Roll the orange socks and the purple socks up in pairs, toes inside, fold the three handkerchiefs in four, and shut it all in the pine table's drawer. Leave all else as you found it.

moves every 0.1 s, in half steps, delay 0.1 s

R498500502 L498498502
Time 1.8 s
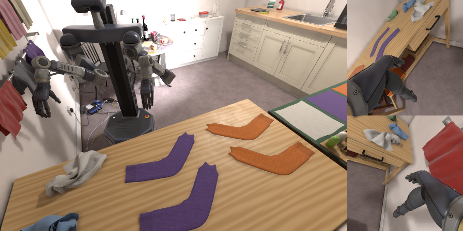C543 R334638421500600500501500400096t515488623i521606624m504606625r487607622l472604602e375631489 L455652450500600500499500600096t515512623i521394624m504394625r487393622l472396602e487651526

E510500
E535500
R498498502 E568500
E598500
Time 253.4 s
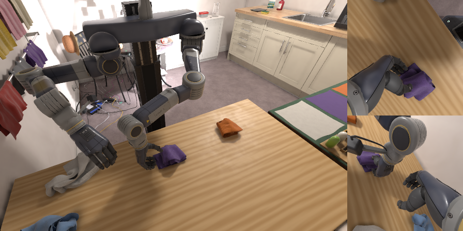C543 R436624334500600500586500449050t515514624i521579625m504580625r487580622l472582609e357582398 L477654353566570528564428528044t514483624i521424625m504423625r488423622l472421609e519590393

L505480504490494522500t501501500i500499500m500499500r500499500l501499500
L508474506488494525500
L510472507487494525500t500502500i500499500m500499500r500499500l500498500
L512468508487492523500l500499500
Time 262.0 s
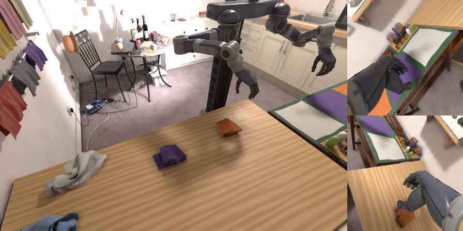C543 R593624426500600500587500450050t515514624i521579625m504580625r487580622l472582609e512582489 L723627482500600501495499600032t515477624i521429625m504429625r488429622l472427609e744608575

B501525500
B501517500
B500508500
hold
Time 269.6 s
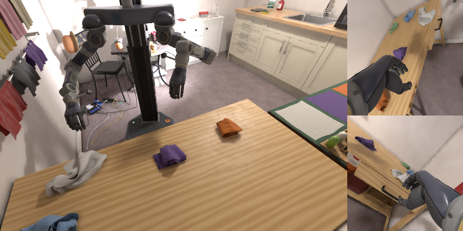C543 R377656400525584453540446426034t515523624i521571625m504572625r488572622l473575609e325625515 L500626431501600500533499594032t515477624i521429625m504429625r488429622l472427609e555608510

R520542471490504495500t500499500i500501500m500501500r500499500l500499500
R518542471488504495500t500504500i500498500m500499500l500499500
R520542469488504495500t500499500i501500500m500501500r500499500l500498500
R520544469490504495500t500504499i500497500m500499500
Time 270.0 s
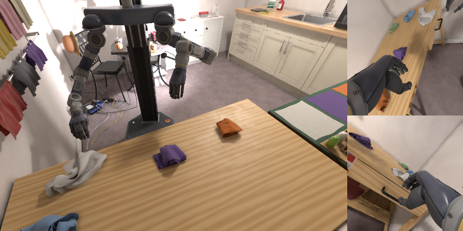C543 R381665393527579446535439429032t515524624i521571625m504572625r488571622l473574609e337636513 L500626431501600500533499594032t515477624i521429625m504429625r488429622l472427609e555608510

R520546471490504497500t500499500i500499500m500498500r500499500
R520546471488504497500t500503500i500498500m500499500
R517542475490504495500t500498500i500501500m500498500
R509526486494502498500t500498500
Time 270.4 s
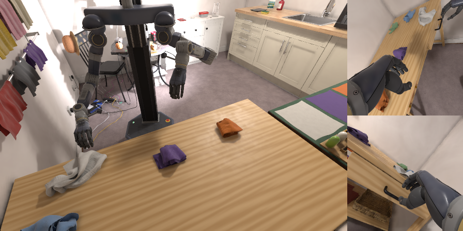C543 R386675385528574439531433433028t515526624i521568625m504570625r488570622l473572609e355646509 L500627431501600500533499594032t515477624i521429625m504429625r488429622l472427609e555608510

R500508496
hold
hold
hold
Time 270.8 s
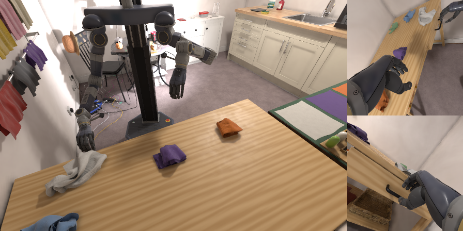C543 R387679383529572437530431434030t515524624i521570625m504569625r488570622l473572609e359647507 L500626431501600500533499594032t515477624i521429625m504429625r488429622l472427609e555608510

hold
hold
R498496502
hold
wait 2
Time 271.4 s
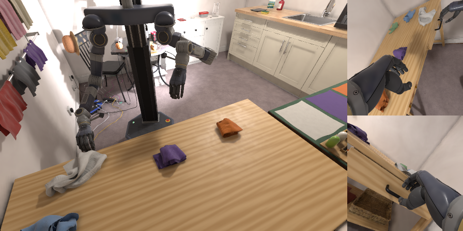C543 R387679383529572437530431434030t515524624i521570625m504569625r488570622l473572609e359647507 L500627431501600500533499594032t515477624i521429625m504429625r488429622l472427609e555608510

R503512490
R507526480r500499500l500499500
R509528480t500504500i500498500m500499500
R507524482t500501500r500499500l500499500
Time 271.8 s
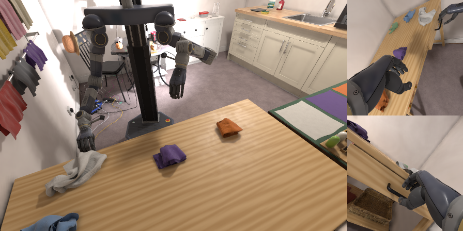C543 R388682380529572437530431434030t515524624i521570625m504569625r488570622l473572609e360647504 L500627431501600500533499594032t515477624i521429625m504429625r488429622l472427609e555608510

R505520484t500505499i500497499l500499500
R507518486t500500501i500499500m500499500r500499500l500499500
R507516488t500503500i500498500l500499500
R505514488t500499501i500500501m500499501r500498500l500498500
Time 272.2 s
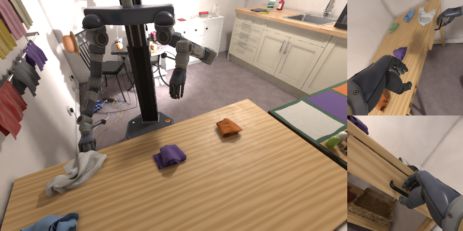C543 R389687376529572437530431434025t515527624i521567625m504568625r488569622l472571609e362646498 L500626431501600500533499594032t515477624i521429625m504429625r488429622l472427609e555608510

R502508492t500504499i500498500m500499500l500499500
R502504496t500499500i500501500
R502502498
Ri500501500
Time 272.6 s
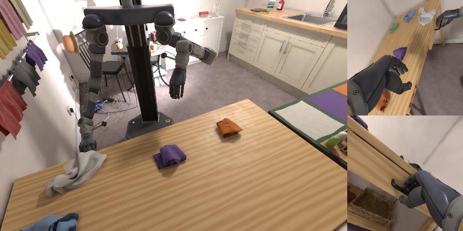C543 R390689375529572437530431434022t515529624i521566625m504565624r488567622l472570609e363646495 L500626431501600500533499594032t515477624i521429625m504429625r488429622l472427609e555608510

Rm500502501
Rt500502500i500497500m500499501r500497500l500497500
Rt501507498i500497499m500500501
Rt502517495i500491498m500497499l500497500
Rt503526491i499487496m500495498
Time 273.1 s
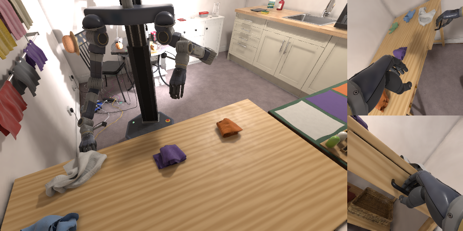C543 R390689374528572437530431434017t516532623i521564625m504564625r488565622l472567609e363646495 L500627431501600500533499594032t515477624i521429625m504429625r488429622l472427609e555608510

Rt502519493i499490497
Rt500507498i500498500m500498500r500495500l500495500
Rt498485504i501509503m500504502r499500500l501500500
Rt498486504i501506503m500501502r500498500l500498500
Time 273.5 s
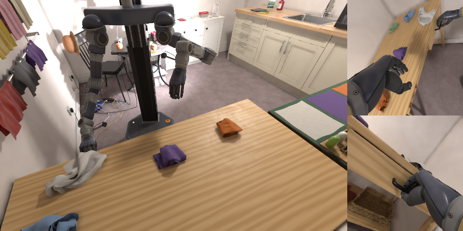C543 R390690375528572437530431434001t516542621i521556623m504560624r488562622l472564609e363646495 L500627431501600500533499594032t515477624i521429625m504429625r488429622l472427609e555608510

Rt499496502i500503501m500501501r500496500l500496500
Rt501511497i500496498m500498499r500499500l500499500
Rt502521493i499491497m500496498
Rt500500501i500500501m500498500r500498500l500498500
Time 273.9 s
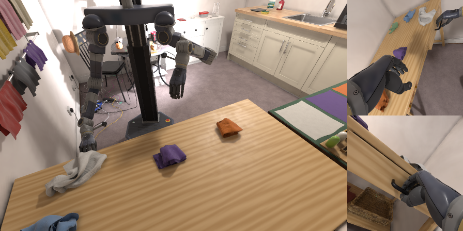C543 R390689374528572437530431434007t515537623i521558624m504560624r487560622l472562609e363646495 L500627431501600500533499595032t515477624i521429625m504429625r488429622l472427609e555608510

Rt499493502i500502502m500498501l500497500
Rt500496501i500505501m500502501r500496500l500496500
Rt501511496i500496498m500499499
Rt503525490i499488495m500494497r500500499l500501500
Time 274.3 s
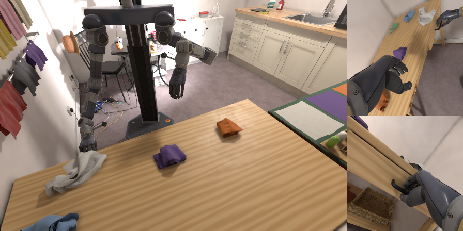C543 R390689374529572437530431434009t515535623i521559625m504559625r487557622l472559609e363646495 L500626431501600500533499594032t515477624i521429625m504429625r488429622l472427609e555608510

Rt504529487i499485495m500492497r500498500l500498500
Rt503526488
Rt503520491i500493498m500498500l500498500
Rt502517492r500498500l501498499
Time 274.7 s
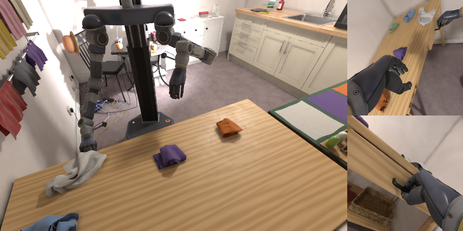C543 R390690375528572437530431434000t515543622i520552623m504552622r487555622l472559610e363646495 L500626431501600500533499594032t515477624i521429625m504429625r488429622l472427609e555608510

Rt504524487i500489495m500498499l501497499
Rt504526486m500497499
Rt504527485i500487494m500496498r500498500l500498500
Rt504527486m500497499
Rl501497499
Rt504527486m500497499r500499500l501496499
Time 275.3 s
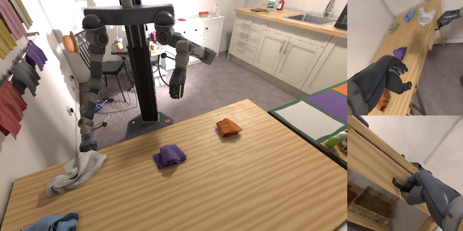C543 R390690375528572437530431434000t515544622i524551623m504550622r487553622l472560610e363646495 L500626431501600500533499594032t515477624i521429625m504429625r488429622l472427609e555608510

hold
Rt504528485i496489495l501497499
Rr500499500
R500490500i496488495
R500492502i497487494m501497499
R498492506
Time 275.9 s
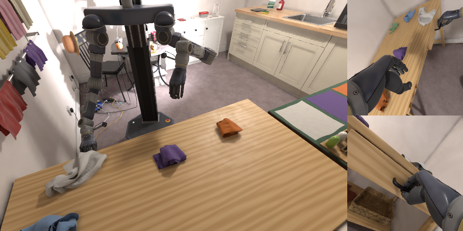C543 R390690375528572437530431434000t514544622i521552624m504550622r487552622l472560609e363646495 L500627431501600500533499594032t515477624i521429625m504429625r488429622l472427609e555608510

R496494508i500485492r501495498l501497499
R493494512t506528485i502484492
R493494516i501485493m500496498
R493494518t504527485e493500514
